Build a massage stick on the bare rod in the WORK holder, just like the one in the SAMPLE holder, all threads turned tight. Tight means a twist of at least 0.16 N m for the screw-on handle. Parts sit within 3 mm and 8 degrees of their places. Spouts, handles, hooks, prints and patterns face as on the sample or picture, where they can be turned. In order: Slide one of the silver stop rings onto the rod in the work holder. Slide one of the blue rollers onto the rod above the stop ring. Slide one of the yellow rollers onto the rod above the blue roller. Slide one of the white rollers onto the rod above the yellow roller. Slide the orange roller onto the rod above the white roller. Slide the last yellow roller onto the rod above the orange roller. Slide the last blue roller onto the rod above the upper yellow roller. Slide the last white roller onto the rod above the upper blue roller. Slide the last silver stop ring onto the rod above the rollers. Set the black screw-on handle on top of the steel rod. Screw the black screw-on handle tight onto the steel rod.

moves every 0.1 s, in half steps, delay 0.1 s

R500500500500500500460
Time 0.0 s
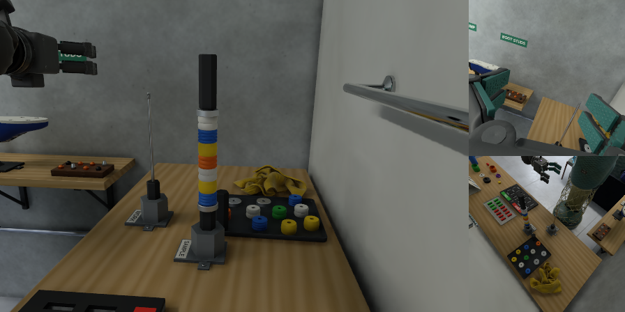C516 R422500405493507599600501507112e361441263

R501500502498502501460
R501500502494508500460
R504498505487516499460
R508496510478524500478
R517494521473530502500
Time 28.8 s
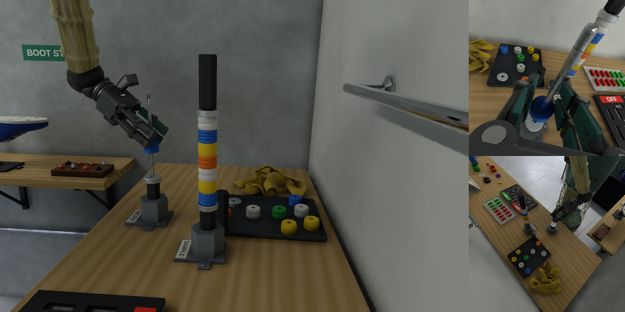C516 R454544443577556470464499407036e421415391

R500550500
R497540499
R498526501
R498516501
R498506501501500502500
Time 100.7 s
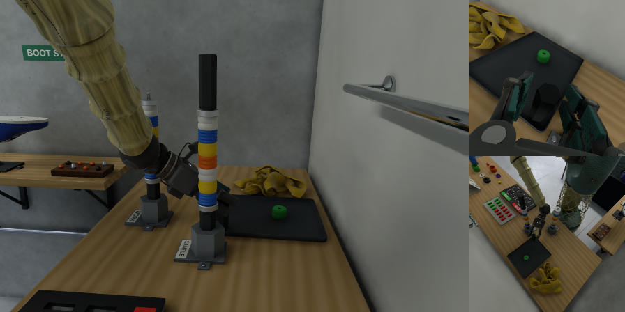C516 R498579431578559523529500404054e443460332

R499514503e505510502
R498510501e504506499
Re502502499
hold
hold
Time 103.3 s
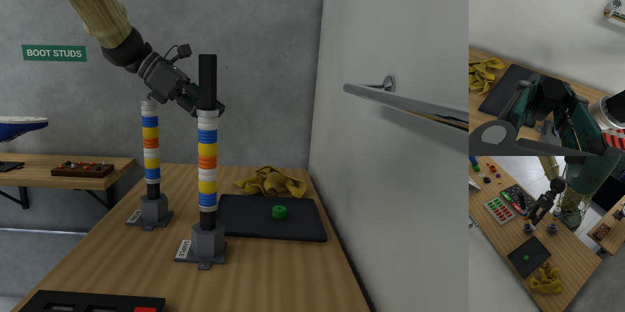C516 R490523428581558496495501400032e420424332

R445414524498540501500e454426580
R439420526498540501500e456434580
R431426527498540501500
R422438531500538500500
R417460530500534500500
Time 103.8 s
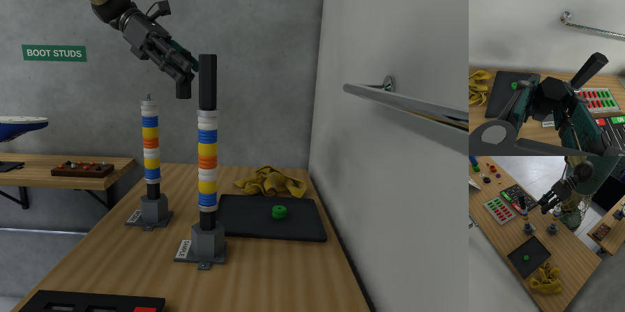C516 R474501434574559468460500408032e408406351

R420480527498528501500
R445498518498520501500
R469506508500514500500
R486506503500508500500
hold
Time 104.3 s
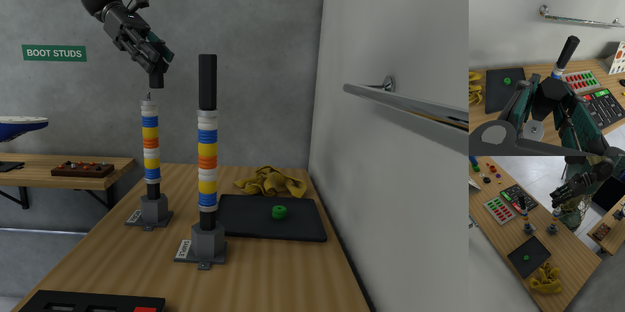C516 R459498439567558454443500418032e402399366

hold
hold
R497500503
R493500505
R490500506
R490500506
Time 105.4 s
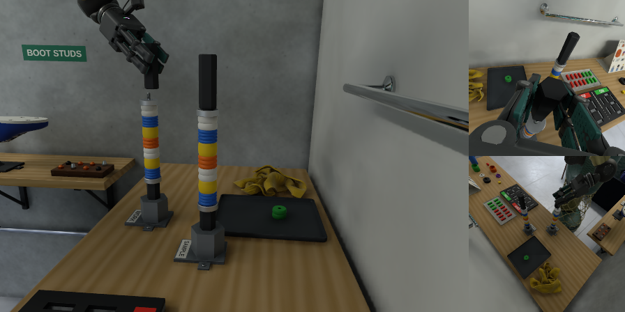C516 R456498442567559454443500418032e401398369

R491504506
R493508505
R495508504
R497508503
R498508501
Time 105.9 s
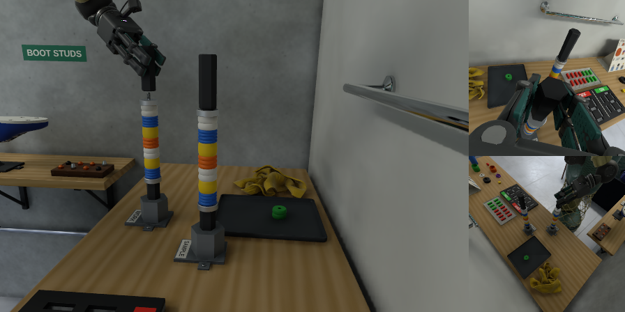C516 R454500443567559454443500418032e401398372

R498508501
R498508501
R498508501
R500508500
R500508500
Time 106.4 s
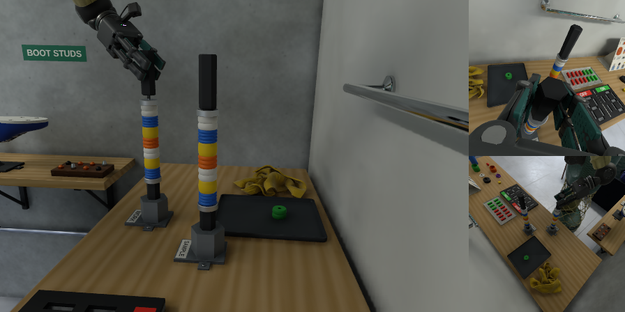C516 R454502443567559454443500418032e402398373

R500508500
R500500500
hold
hold
R498500501
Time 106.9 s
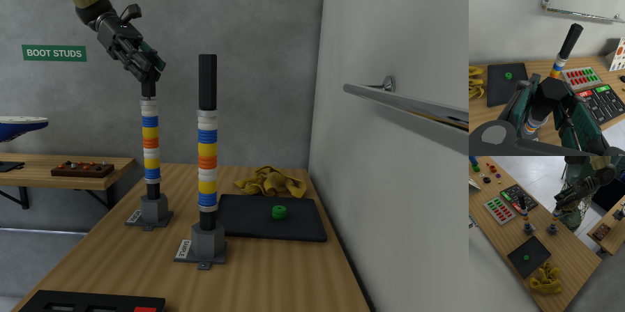C516 R454503443567559454443500418032e402398373

hold
hold
hold
R500500500500502500500
R500500500500508500500
R498500501500516500500
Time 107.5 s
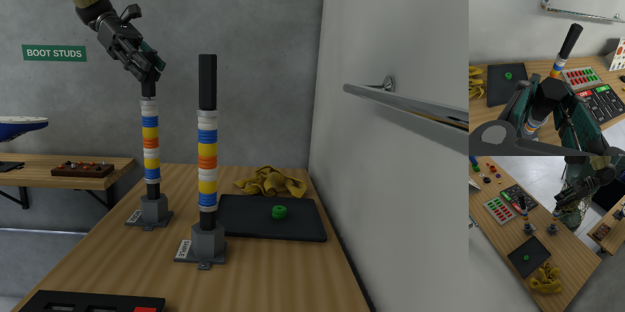C516 R454503443567558454443500418032e402398374

R499500503500522500500
R498500501500528500500
R500500500500534500500
R500500500500536500500
R500500500500536500500
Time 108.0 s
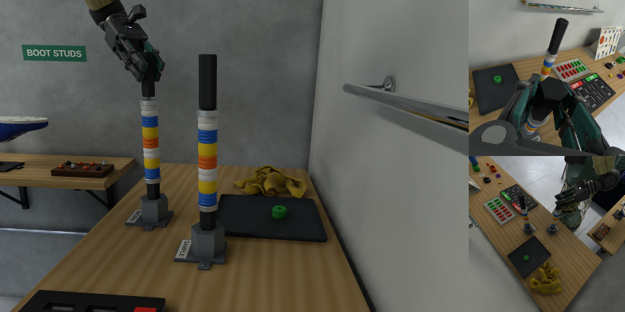C516 R454503443555558440426500432032e403399382

R498500501500534500500
R497500499500534500500
R500500500500536500500
R500500500500536500500e498504539
R500500500500534500500e481496550
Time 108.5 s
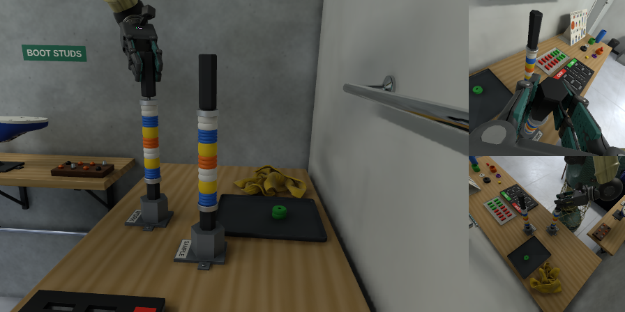C516 R453503443532558426408500460032e404401392

R498500501500534500500e471492557
R498500501500530500500e467492558
R500502500500526500500e469492553
R498502501500518500500e476494542
R500502500500510500521e481498529
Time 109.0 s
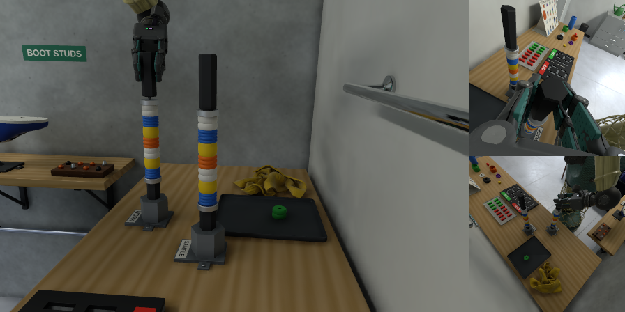C516 R453503443509559420401500489032e398399405

R500502500500504500500e489498515
hold
R499498498500500500500
R497498499502500499500
R498498501511500500500
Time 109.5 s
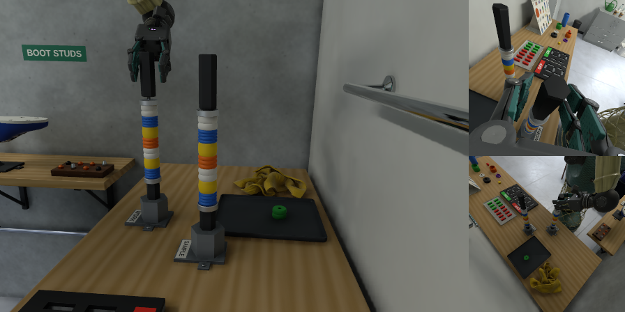C516 R453503443505559419400500494053e395398409

R500498500524500501500
R499496498540498504500
R499496498552494505500
R500494500554486507500
R501496502552476507500
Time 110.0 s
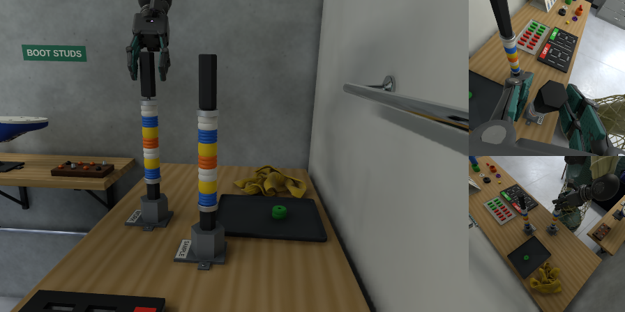C516 R453503443505578438400500492053e396395391

R501496502544466508500
R499496503536458509500e527528371
R499498503530448512500
R501498502525436514500
R501498502520420513500
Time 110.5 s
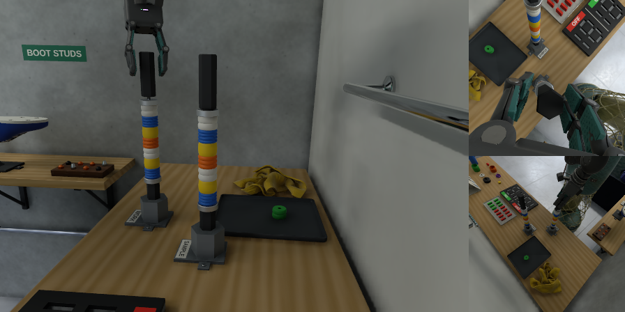C516 R453502443511596474409500458053e402400356

R499500503517406515500
R498500501512398515500
R500500500507394512500
R499500503502392510500
R499498503499392509500
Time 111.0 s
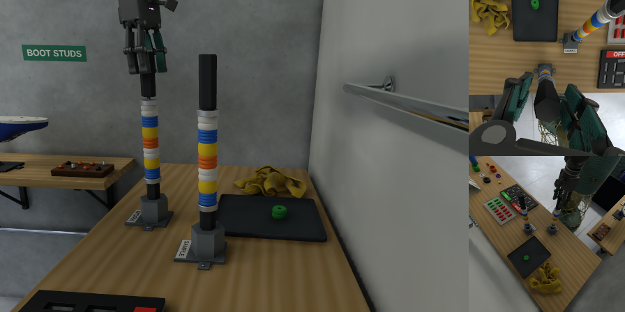C516 R453502443509600498473500404053e415419332

R498498501498394507500
R498500501498392505500
R500500500498392505500
R499500503497392503500
R498500501498394501500
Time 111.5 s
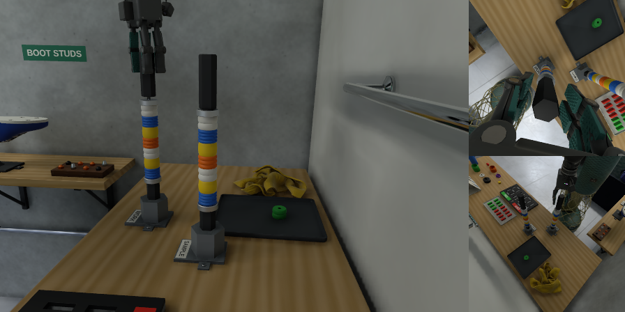C516 R453502443502600502567500426053e425434325

R498500501498392501500
R498500501498392501500
R498500501498392501500
R498500501497392499500
R500498500499392498500
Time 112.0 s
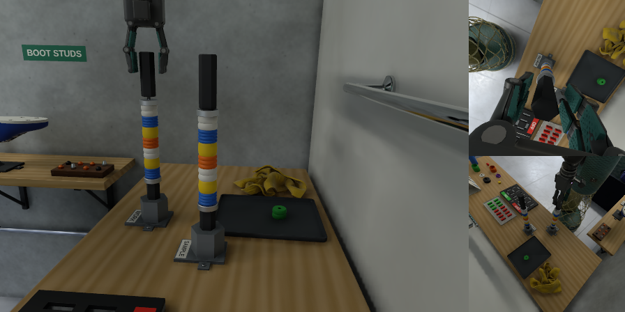C516 R453502443499600501599500517053e431443325

R498498501499392498500
R498500501498392501500
R498500501498392501500
R501500502500392500500
R501500502502394499500e514530499
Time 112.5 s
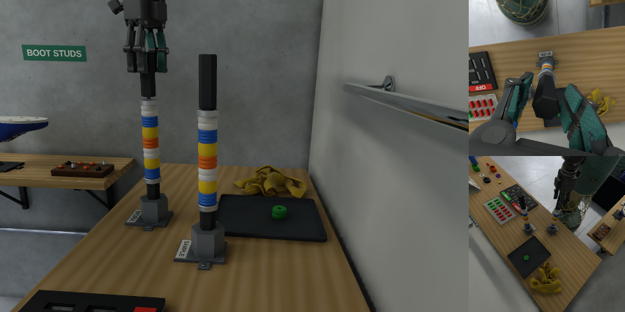C516 R453502443499600500538501592053e435450325

R500500500499392498500
R498500501499392498500
R498500501500396500500
R498500501500408500500
R498500501500422500500
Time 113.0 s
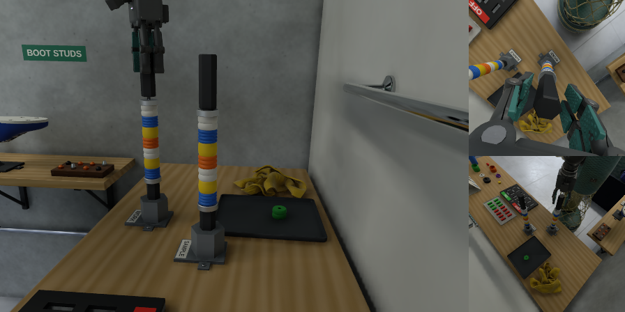C516 R453502443500600500444500583053e438456325

R498500501500440500500
R498498501500456500500
R498498501500478500500
R500500500500494500500
hold
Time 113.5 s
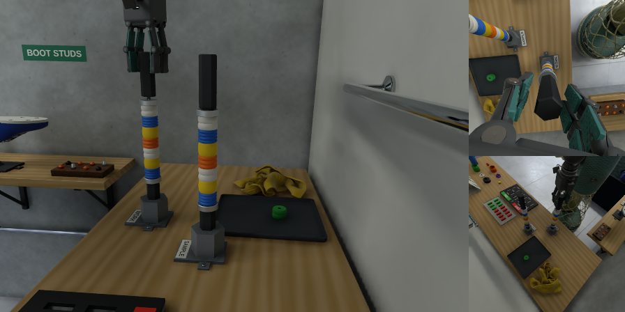C516 R453502443500600500411500545053e439458325

hold
R496498501500500500488
R494498502500500500464
hold
R498500501
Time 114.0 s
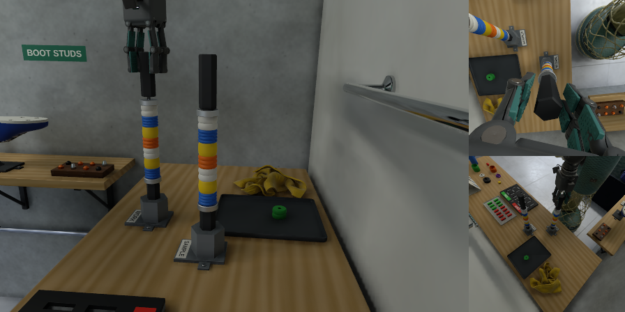C516 R453502443500600500411500545040e439458325

hold
R498500501500506500500
R498500501500532500500
R498500501500564500500
R498500501500588500500
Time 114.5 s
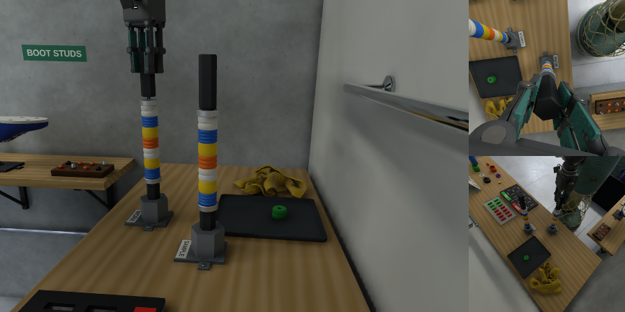C516 R453502443500600500416500554029e439458324

R498500501498600501500
R500500500498604501500e494486500
R500500500500606500500
R500500500500606500500
R498500501500606500500
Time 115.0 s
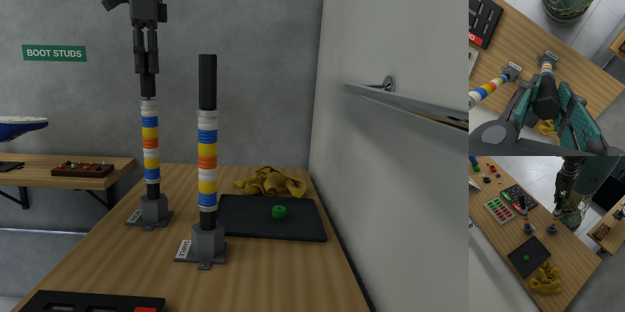C516 R453502443500600500490500600029e437454324

R498500501500606500500
R498500501500606500500
R498500501501606502500
R499500503501606502500
R499500503501608502500
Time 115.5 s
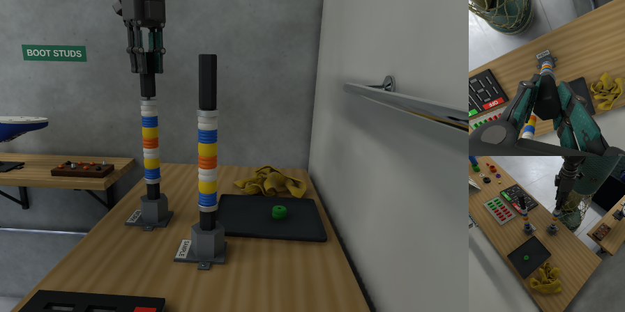C516 R453502443500600500578500563029e433447325

R498502501500608500500
R498502501500606500500
R498502501500606500500
R500502500501606502500e484472504
R500502500501606502500
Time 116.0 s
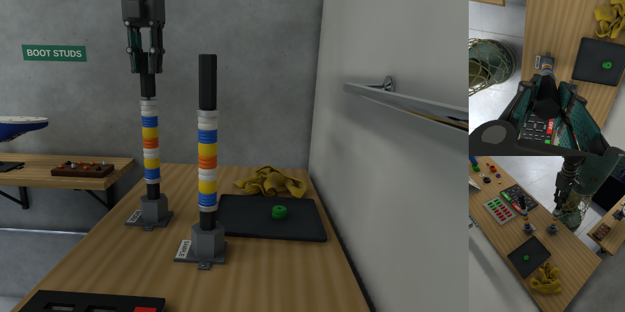C516 R453502443500600500595500469029e428438326

R498502501501598502500
R499502503500574500500
R499502503500548500500
R501502502501538502500
R500502500501536502500
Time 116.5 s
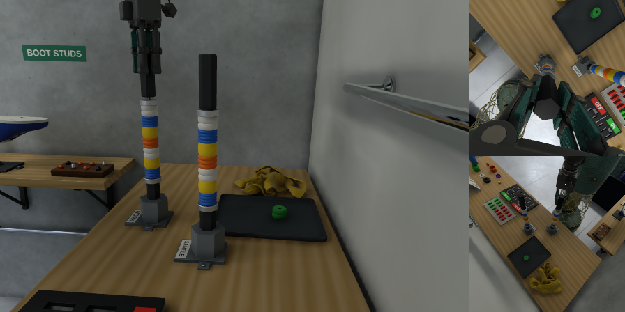C516 R453502443500600500547500412029e424431327

R498502501500536500500
R498502501500542500500
R499502503500570500500
R499502503500596500500e472462515
R498502501500608500500
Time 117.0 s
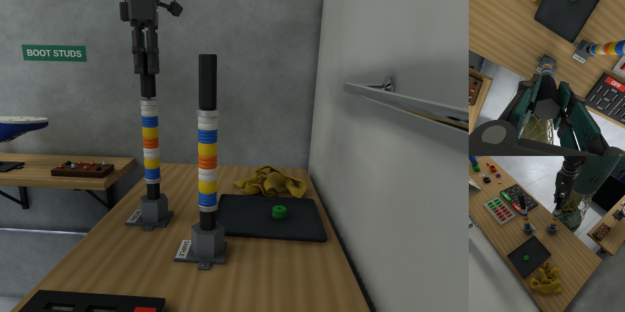C516 R453502443500600500505500400029e420425329

R500502500501612502500
R500502500501612502500
R499502503500612500500
R499502503498612501500
R498502501498612501500
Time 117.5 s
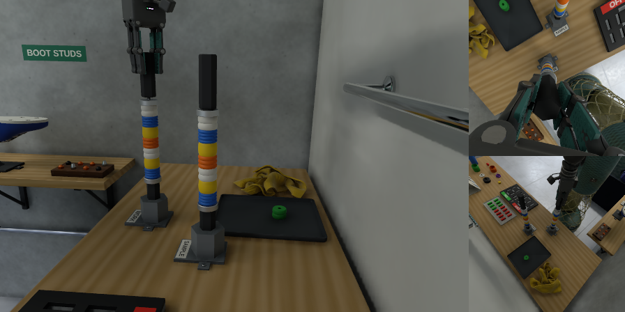C516 R453502443500600501417501444029e409411336

R500504500498612501500
R500504500498606501500
R498504501498580501500e446452560
R498504501498556501500e432446578
R498504501498544501500e417440601
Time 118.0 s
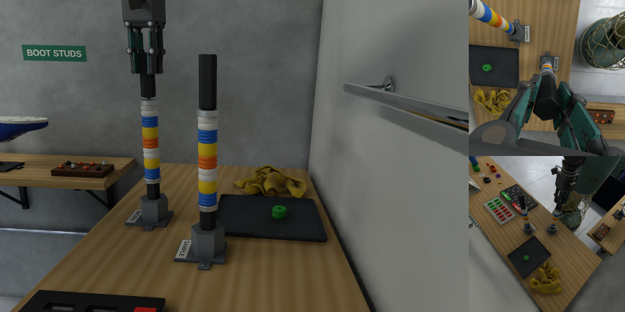C516 R453502443500600500406500535029e393396350

R498504501498534501500e427452598
R499504503497524499500e446468575
R500504500498514501500
R501504497500504500500
hold
